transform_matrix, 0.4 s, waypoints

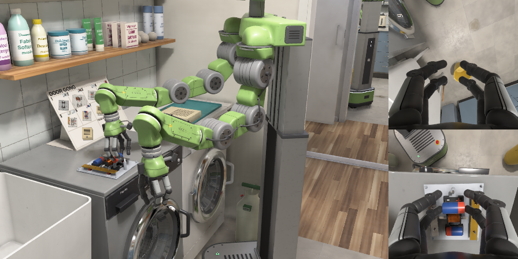R 589 73 919, -16 7 -98, 49 87 -2, 41, tips 18 -29 147, 18 29 146, -18 30 147, -18 -29 147. L 450 514 949, -5 6 -100, -55 83 8, 24, tips 18 20 147, 18 -20 147, -18 -20 146, -18 20 146. Base. Camera 443 1611 1573, -10 -94 -34, -99 10 0
right matrix: -0.857 0.489 -0.161 0.589 0.485 0.872 0.069 0.073 0.174 -0.019 -0.985 0.919; gripper: 0.041; thumb: 0.018 -0.029 0.147; index: 0.018 0.029 0.146; middle: -0.018 0.030 0.147; ring: -0.018 -0.029 0.147
left matrix: -0.833 -0.552 -0.046 0.450 -0.553 0.830 0.063 0.514 0.004 0.078 -0.997 0.949; gripper: 0.024; thumb: 0.018 0.020 0.147; index: 0.018 -0.020 0.147; middle: -0.018 -0.020 0.146; ring: -0.018 0.020 0.146
base: 0.000 0.000 0.000

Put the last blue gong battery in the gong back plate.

right matrix: -0.859 0.490 -0.152 0.590 0.483 0.872 0.077 0.074 0.171 -0.007 -0.985 0.904; middle: -0.018 0.014 0.143; ring: -0.018 -0.014 0.143
left matrix: -0.833 -0.552 -0.046 0.450 -0.553 0.830 0.065 0.514 0.003 0.080 -0.997 0.949; gripper: 0.023; middle: -0.018 -0.020 0.147; ring: -0.018 0.020 0.147
